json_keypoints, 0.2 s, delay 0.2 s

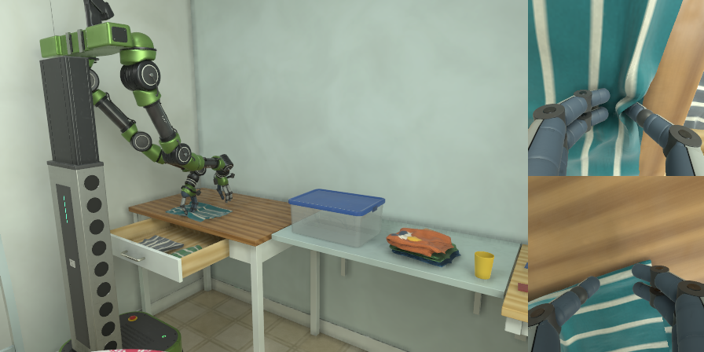R 642 -119 853, 21 0 -98, -22 -97 -5, 35, tips 0 -27 146, 12 26 147, -12 26 147. L 469 -7 799, -5 0 -100, -100 0 5, 16, tips 0 17 145, 12 -15 146, -12 -15 146. Base. Camera -866 -1597 1400, 77 61 -20, 62 -79 -2
{"right": {"points": [616.9, -118.5, 970.0, 648.3, -91.8, 854.0, 636.0, -145.6, 851.4], "thumb": [0.0, -26.6, 145.6], "index": [11.5, 25.7, 146.6], "middle": [-11.5, 25.7, 146.9]}, "left": {"points": [475.6, -6.9, 919.3, 451.5, -6.8, 800.4, 487.1, -7.0, 798.5], "thumb": [0.0, 17.3, 145.5], "index": [11.5, -15.4, 146.3], "middle": [-11.5, -15.4, 146.4]}, "base": [0.0, 0.0, 0.000]}

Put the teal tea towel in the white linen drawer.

{"right": {"points": [616.6, -118.5, 970.0, 648.1, -91.8, 854.0, 635.8, -145.7, 851.4], "thumb": [0.0, -26.7, 145.6], "index": [11.5, 25.5, 146.5], "middle": [-11.5, 25.5, 146.8]}, "left": {"points": [468.9, -7.1, 919.2, 434.8, -7.0, 801.2, 487.6, -7.3, 797.8], "thumb": [0.0, 27.1, 146.0], "index": [11.5, -26.3, 146.6], "middle": [-11.5, -27.3, 146.7]}, "base": [-0.1, 0.0, 0.000]}
